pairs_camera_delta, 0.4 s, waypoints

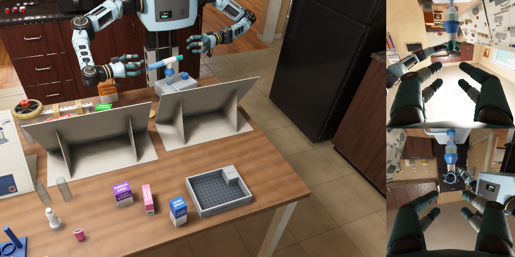R -240 -291 1258, 81 -36 47, -59 -55 59, 42, tips 19 -29 131, 19 29 131, -19 29 131, -19 -29 131. L -6 -407 1394, -82 36 -45, 57 54 -62, 30, tips 19 23 130, 19 -23 131, -19 -23 131, -19 23 131. Base. Camera 1731, 3 -75 -66

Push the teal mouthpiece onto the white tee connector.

R: position x=-1 y=+0 z=-1 rotation rx=+0.1 ry=+0.0 rz=-0.1 grip=-1 thumb thumb_x=+0 thumb_y=+0 thumb_z=+0 index index_x=+0 index_y=+0 index_z=+0 middle middle_x=+0 middle_y=+0 middle_z=+0 ring ring_x=+0 ring_y=+0 ring_z=+0 | L: position x=+0 y=+0 z=+0 grip=-1 thumb thumb_x=+0 thumb_y=+0 thumb_z=+0 index index_x=+0 index_y=+0 index_z=+0 middle middle_x=+0 middle_y=+0 middle_z=+0 ring ring_x=+0 ring_y=+0 ring_z=+0 | base forward=+0 left=+0 turn_left=+0.0
